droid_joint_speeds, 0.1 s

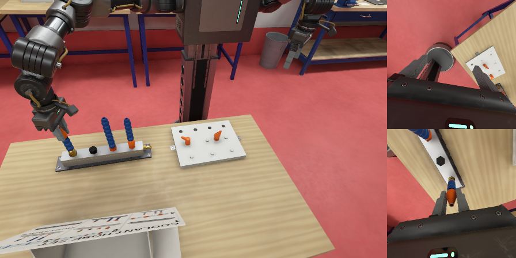R joints 106 58 -135 51 -70 25 11, 492 -688 163, 0 0 -100, 96 -29 0, 23. L joints 138 26 -125 125 -57 29 -139, 430 197 338, 0 0 -100, 60 -80 0, 110. Torso joints 775. Base. Camera 1070 -437 729, -65 25 -72, 28 96 8

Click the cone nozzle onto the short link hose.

[0.00, 0.00, 0.00, 0.00, 0.00, 0.00, 0.00, 1.00, 0.00, 0.00, 0.00, 0.00, 0.00, 0.00, 0.00, 0.00, 0.000, 0.000, 0.000, 0.00]
